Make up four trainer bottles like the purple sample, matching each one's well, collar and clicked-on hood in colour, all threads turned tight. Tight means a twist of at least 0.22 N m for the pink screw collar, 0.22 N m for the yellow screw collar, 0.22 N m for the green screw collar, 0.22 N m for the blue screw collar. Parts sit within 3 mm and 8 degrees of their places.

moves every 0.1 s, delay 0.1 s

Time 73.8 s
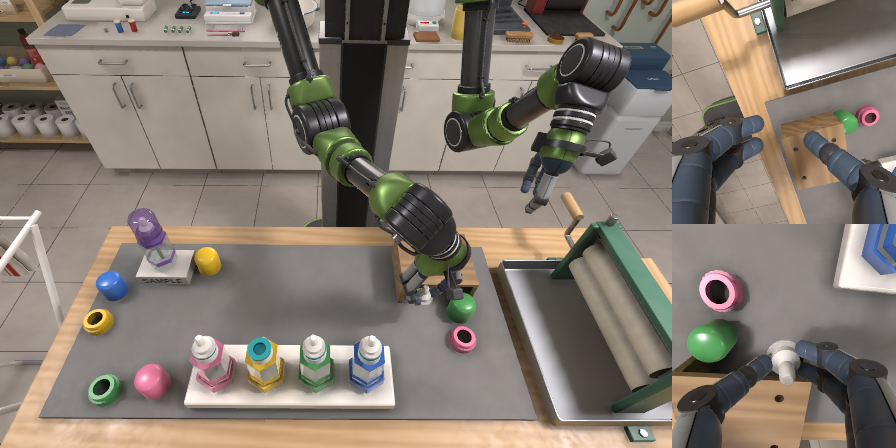C549 R542654340495600499402495481021t500481645i512519647m488519647e491613414 L593624375500600500464500407036t500527645i512473647m488474647e582634445

R432468472501506500500
R428472470501506500500t500508497i500492497m500491497
R426472469500507500500t500506498i500494498m500493498
R426473469500507500500
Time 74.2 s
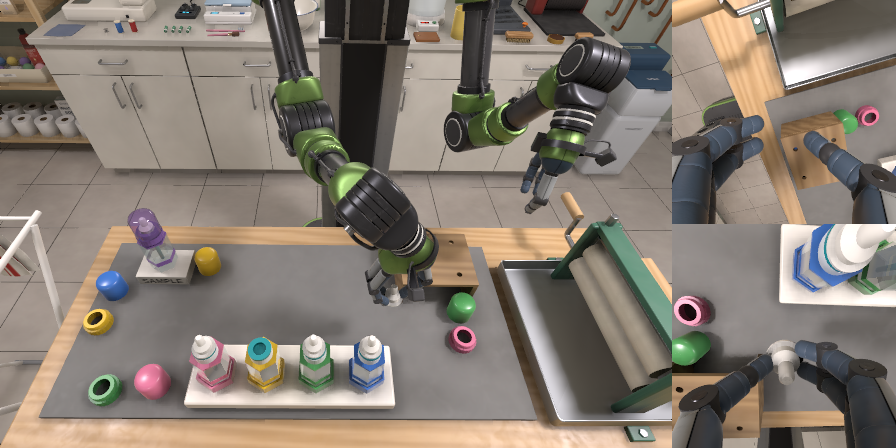C549 R523643331495600499401495487019t500482645i512518647m488519647e483611408 L593624374500600500464500407036t500527645i512473647m488474647e582634445

R426473469500506500500
R426473469500506501500
R426473470500506501500
R427474470500507501500
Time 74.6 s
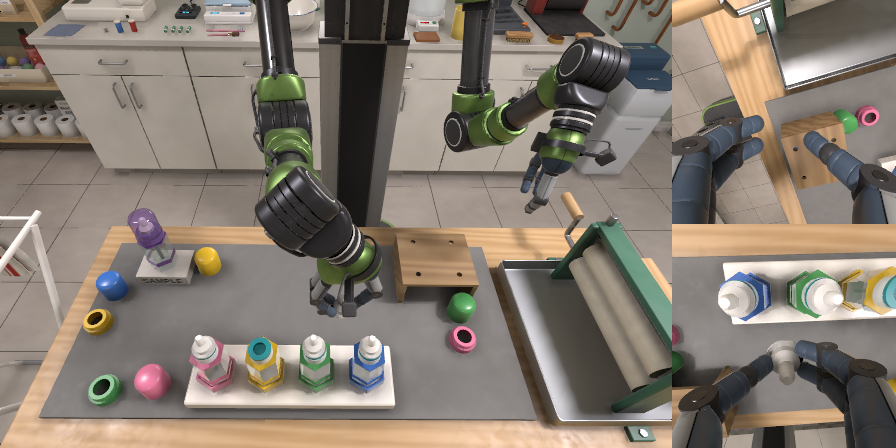C549 R498633319495600500400495495019t500482645i512519647m488519647e471603399 L593624375500600500464500407036t500527645i512473647m488474647e582634445

R430478471500506500500
R436485474500506500500
R451504481
R468523488499503501500
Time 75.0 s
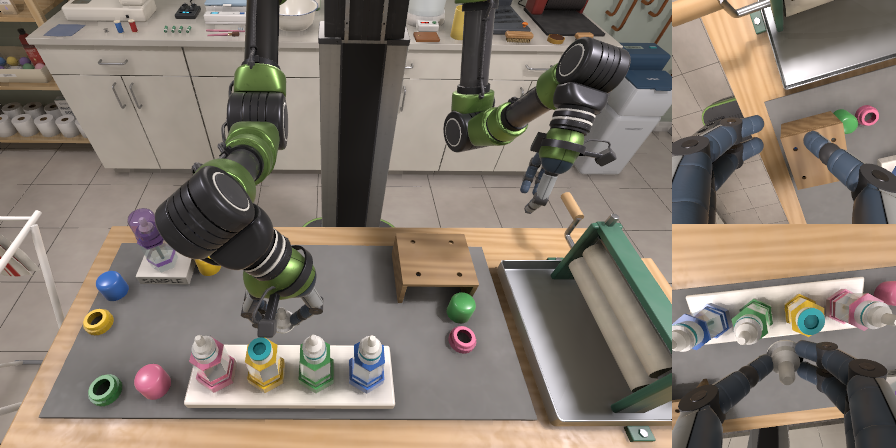C549 R476627310495600501400495501019t500483645i512519647m488519647e461595392 L593624374500600500464500407036t500527645i512473647m488474647e582634445

R483533494
R493532499
R497522501
hold
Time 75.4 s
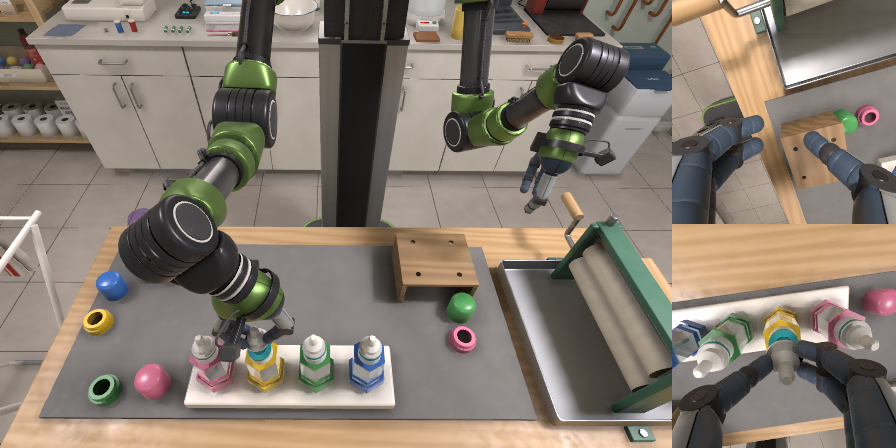C549 R470637307495600500400494503019t500483645i512518646m488518647e459596393 L593624375500600500464500407036t500527645i512473647m488474647e582634445

hold
hold
hold
hold
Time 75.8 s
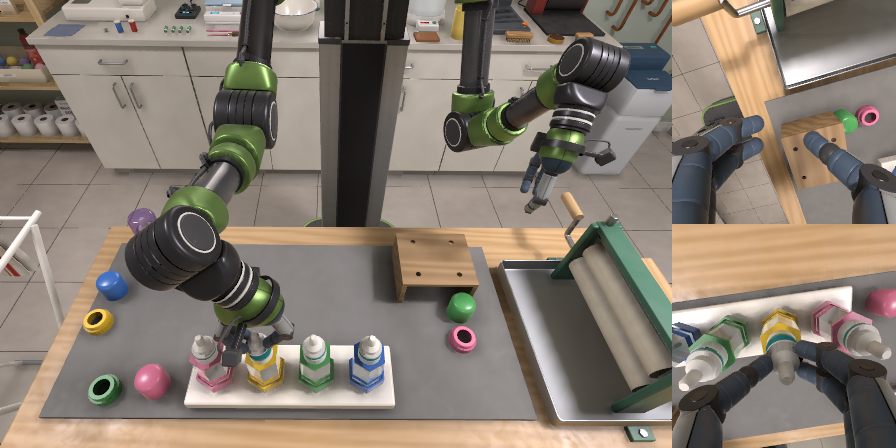C549 R470639307494600500400494503019t500483645i512518646m488518647e459596393 L593624374500600500464500407036t500527645i512473647m488474647e582634445

hold
R501499501
hold
hold
R501499502
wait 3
R500502502500500499500
R500505503
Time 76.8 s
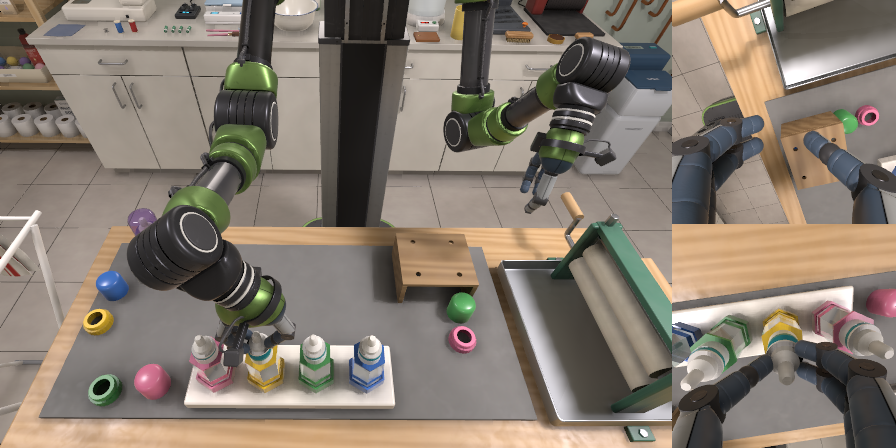C549 R471639307494600500400494503019t500483645i512518646m488518647e459596393 L593624375500600500464500407036t500527645i512473647m488474647e582634445

R500507503
R500508503
R500507502
R500505502
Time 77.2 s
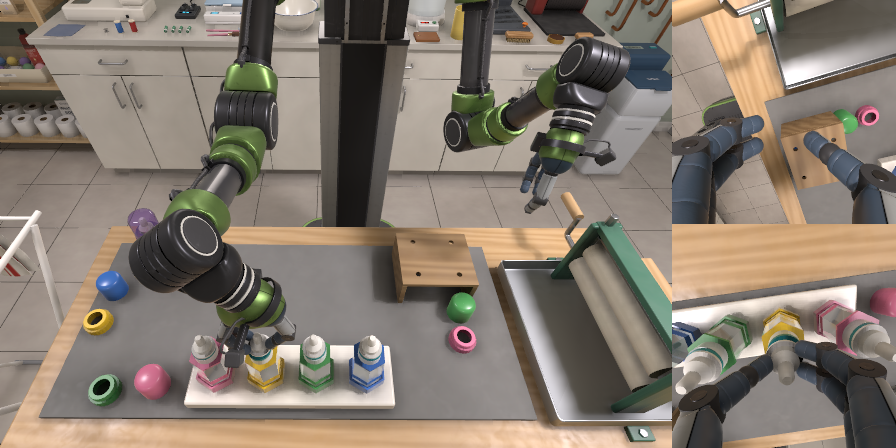C549 R471641308495600500400495503019t500483645i512518646m488518647e459597394 L593624375500600500464500407036t500527645i512473647m488474647e582634445

hold
hold
hold
hold
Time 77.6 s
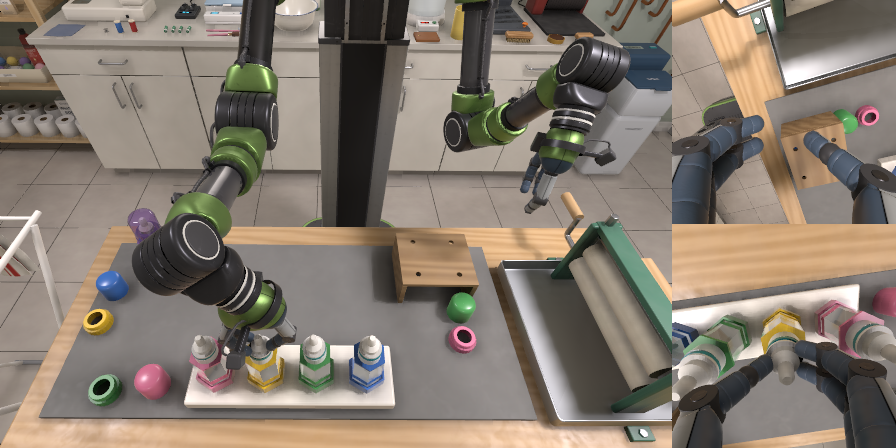C549 R471642308495600500400495503019t500483645i512518646m488518647e459598394 L593624375500600500464500407036t500527645i512473647m488474647e582634445

Rt500503499i500497499m500497499
Rt500501500i500501500m500499500
Rt500498500i500502500m500502500
Rt500497500i500503500m500503500
Rt500496500i500503500m500504500
Rt500493500i500506500m500507499
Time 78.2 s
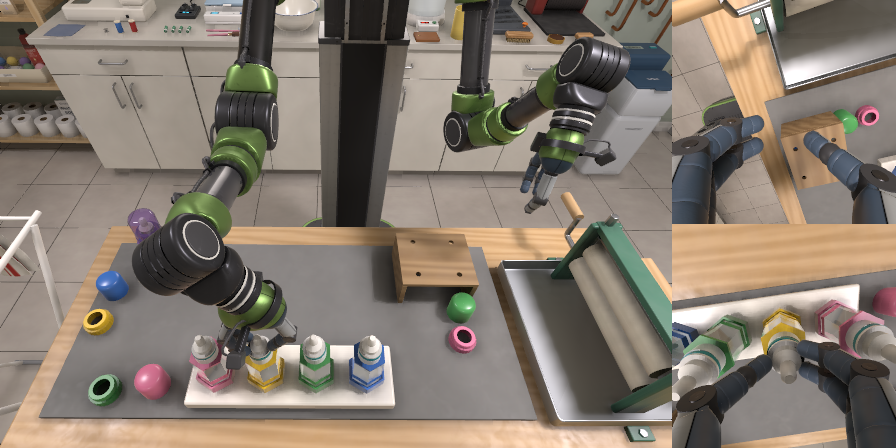C549 R471642308495600500400495503025t500480645i512521647m488522647e459598394 L593624375500600500464500407036t500527645i512473647m488474647e582634445

hold
Rt500495501m500503500
Rm500501500
hold
hold
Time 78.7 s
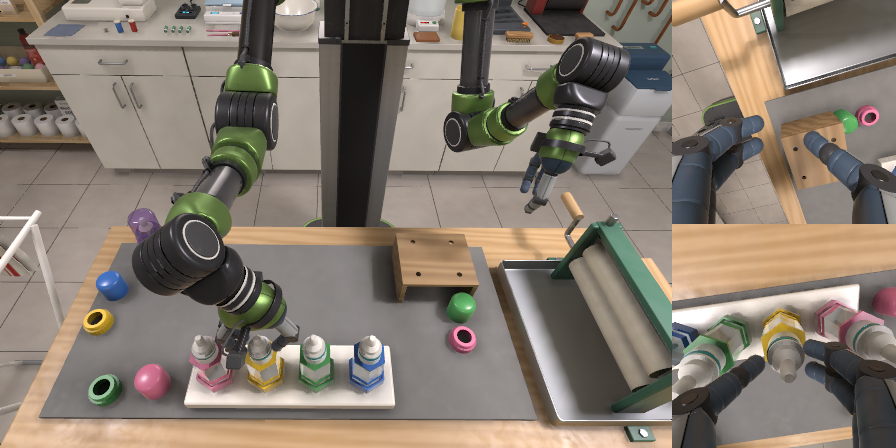C549 R471642308495600500400495503037t500473646i512526647m488526647e459598394 L593624375500600500464500407036t500527645i512473647m488474647e582634445

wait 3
R499493501
R499482501
R498467502t500499500i500501500
R496452502500501500500
R486453506500503500500t500497500i500503500m500503500
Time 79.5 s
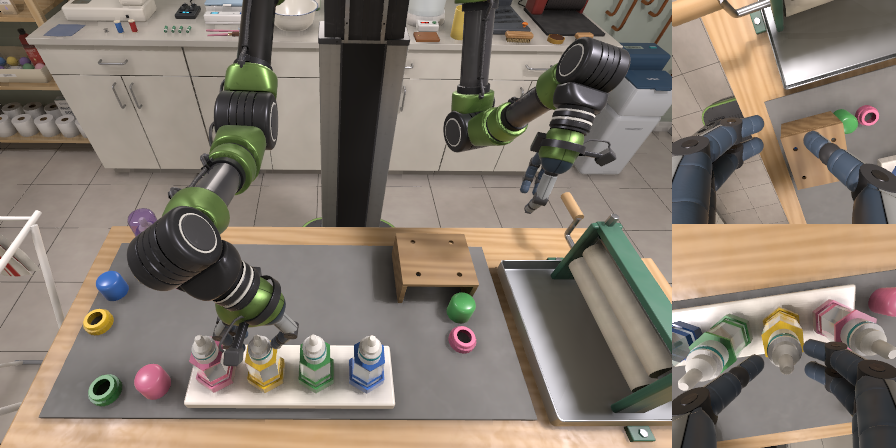C549 R471638308495600500400495503037t500473646i512526647m488526647e459597394 L593624374500600500464500407036t500527645i512473647m488474647e582634445

R471468510500506500500t500497500i500503500
R454491515500509499500t500494500i500506500m500507500
R440511519500512499500m500505500
R431523521500514499500t500493500i500507500m500507500
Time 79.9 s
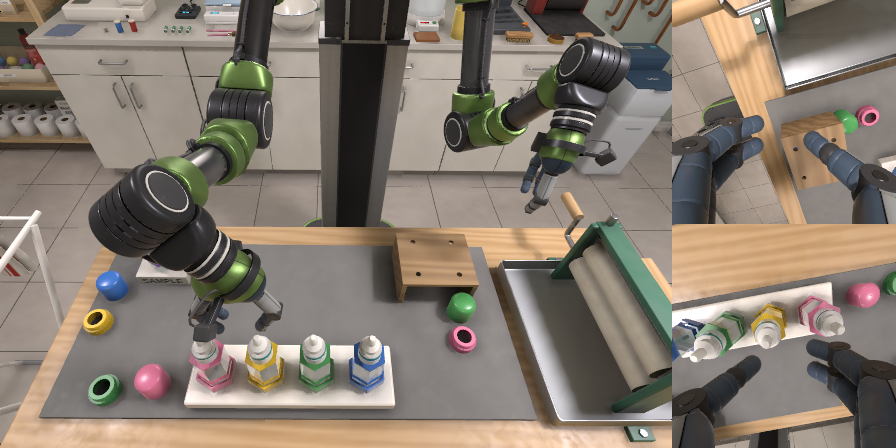C549 R461627310496600500401496510046t500468646i512531647m488531647e453598395 L593624375500600500464500407036t500527645i512473647m488474647e582634445

R428530523500515499500
R427532524500515499500t500495500i500505500m500505500
R428532524500515499500
R427532523500515499500
